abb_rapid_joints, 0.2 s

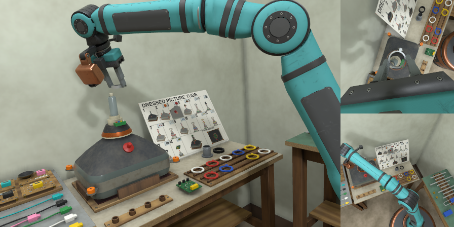R joints -41 19 66 -25 96 -90, 706 439 375, 26 -33 -91, -78 -63 0, 45. Camera -206 680 433, 88 -43 -20, -45 -89 -10
MoveAbsJ [-41.2,18.6,65.6,-25.0,95.9,-90.2], vmax, fine, tool0;
g_MoveTo 45.3;

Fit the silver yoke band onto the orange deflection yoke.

MoveAbsJ [-42.0,21.4,61.7,-25.2,97.1,-89.9], vmax, fine, tool0;
g_MoveTo 37.3;
